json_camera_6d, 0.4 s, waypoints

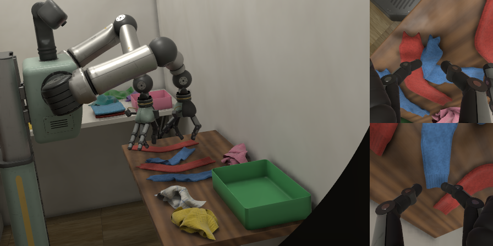R 9 52 2034, 8 96 28, -93 -3 38, 31, tips 0 -25 145, 23 103 129, 0 24 146, -23 100 132. L -135 75 1971, 10 96 27, 50 -28 82, 31, tips 0 25 145, 23 -101 131, 0 -24 147, -23 -102 129. Base. Camera 686, -9 -96 -27
{"right": {"position": [0.009, 0.052, 2.034], "rotation": [-0.366, 0.288, -0.885, -0.927, -0.026, 0.375], "gripper": 0.031, "thumb": [0.000, -0.025, 0.145], "index": [0.023, 0.103, 0.129], "middle": [0.000, 0.024, 0.146], "ring": [-0.023, 0.100, 0.132]}, "left": {"position": [-0.135, 0.075, 1.971], "rotation": [-0.861, -0.055, 0.505, 0.499, -0.282, 0.820], "gripper": 0.031, "thumb": [0.000, 0.025, 0.145], "index": [0.023, -0.101, 0.131], "middle": [0.000, -0.024, 0.147], "ring": [-0.023, -0.102, 0.129]}, "base": [0.000, 0.000, 0.000]}

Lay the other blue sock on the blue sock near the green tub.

{"right": {"position": [0.005, 0.060, 2.044], "rotation": [-0.405, 0.288, -0.868, -0.910, -0.035, 0.413], "gripper": 0.030, "thumb": [0.000, -0.025, 0.145], "index": [0.023, 0.103, 0.129], "middle": [0.000, 0.023, 0.147], "ring": [-0.023, 0.103, 0.128]}, "left": {"position": [-0.135, 0.078, 1.977], "rotation": [-0.852, -0.059, 0.520, 0.514, -0.277, 0.812], "gripper": 0.032, "thumb": [0.000, 0.025, 0.145], "index": [0.023, -0.103, 0.128], "middle": [0.000, -0.024, 0.147], "ring": [-0.023, -0.102, 0.129]}, "base": [0.000, 0.000, 0.000]}
